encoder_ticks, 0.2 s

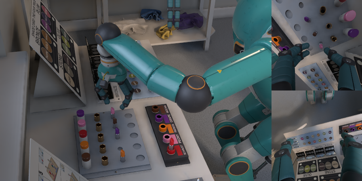R joints 137 55 -65 114 117 -100 4, 385 -49 256, 0 0 -100, 0 100 0, 126, tips 0 -75 146, 12 74 147, -12 74 147. L joints 100 60 -52 88 -95 104 29, 574 215 82, -6 1 -100, 94 -33 -6, 39, tips 0 28 145, 12 -27 146, -12 -27 146. Torso joints 317. Camera 518 1133 816, -1 -80 -60, -100 1 0
3607,2675,1305,3349,3383,910,2098,126,0,-75,146,12,74,147,-12,74,147,3181,2729,1455,3044,966,3228,2381,39,0,28,145,12,-27,146,-12,-27,146,317

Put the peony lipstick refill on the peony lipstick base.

3607,2675,1305,3349,3383,911,2098,126,0,-75,146,12,74,147,-12,74,147,3190,2698,1443,3005,947,3216,2370,39,0,28,145,12,-27,146,-12,-27,147,317
